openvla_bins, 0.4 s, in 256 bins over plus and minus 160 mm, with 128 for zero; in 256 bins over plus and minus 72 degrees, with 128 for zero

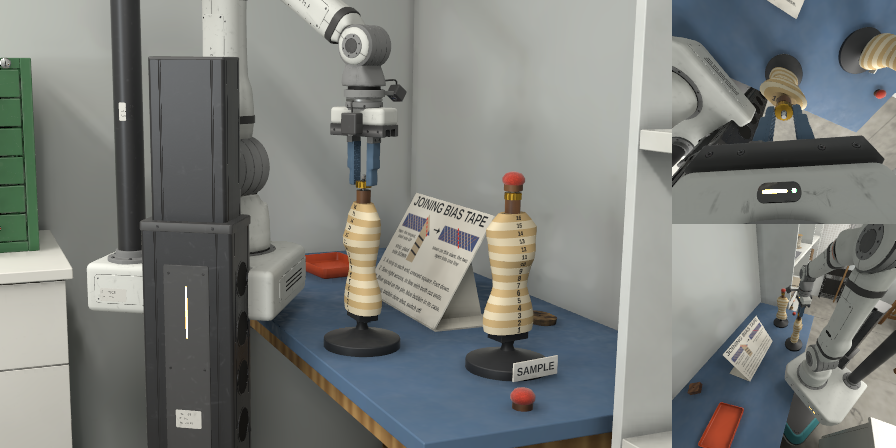R 47 -79 1656, -1 99 16, 79 11 -61, 25. Base. Camera 495, 1 -99 -17

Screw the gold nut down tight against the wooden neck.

128 128 128 127 218 143 1 128 128 128
